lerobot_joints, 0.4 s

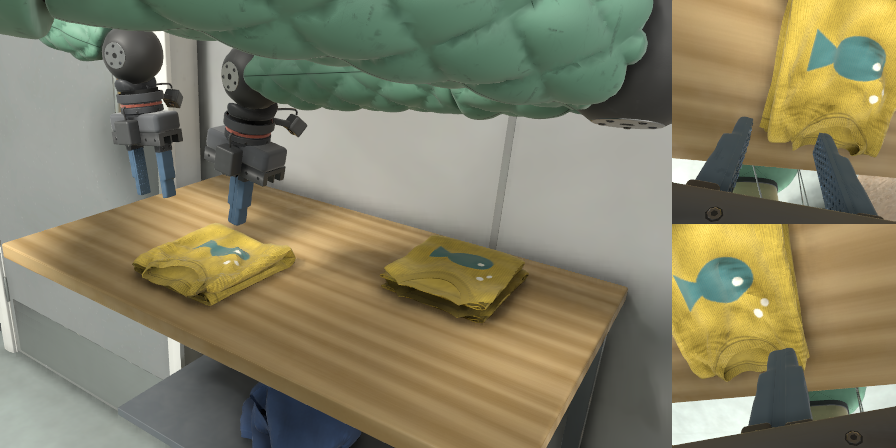R joints 79 42 -98 119 77 -72 79, 625 -67 946, -1 16 -99, 0 -99 -16, 0. L joints 87 45 -107 121 79 -66 78, 622 107 948, 0 -15 -99, 1 -99 15, 50. Torso joints 783. Base. Camera -13 -658 1283, 78 51 -37, 56 -82 5
{"right_j1.pos": 79.2, "right_j2.pos": 41.8, "right_j3.pos": -98.1, "right_j4.pos": 119.4, "right_j5.pos": 76.7, "right_j6.pos": -71.9, "right_j7.pos": 78.7, "right_grip.pos": 0, "left_j1.pos": 87.2, "left_j2.pos": 45.0, "left_j3.pos": -107.5, "left_j4.pos": 121.1, "left_j5.pos": 79.2, "left_j6.pos": -65.8, "left_j7.pos": 78.0, "left_grip.pos": 46, "t1.pos": 782.9, "forward.pos": 0.0, "left.pos": 0.0, "turn_left.pos": 0.0}

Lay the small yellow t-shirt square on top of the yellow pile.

{"right_j1.pos": 78.4, "right_j2.pos": 41.0, "right_j3.pos": -99.4, "right_j4.pos": 116.8, "right_j5.pos": 76.0, "right_j6.pos": -69.5, "right_j7.pos": 77.2, "right_grip.pos": 39, "left_j1.pos": 85.1, "left_j2.pos": 43.9, "left_j3.pos": -107.8, "left_j4.pos": 118.2, "left_j5.pos": 78.3, "left_j6.pos": -64.0, "left_j7.pos": 76.4, "left_grip.pos": 46, "t1.pos": 781.7, "forward.pos": 0.0, "left.pos": 0.1, "turn_left.pos": 0.0}
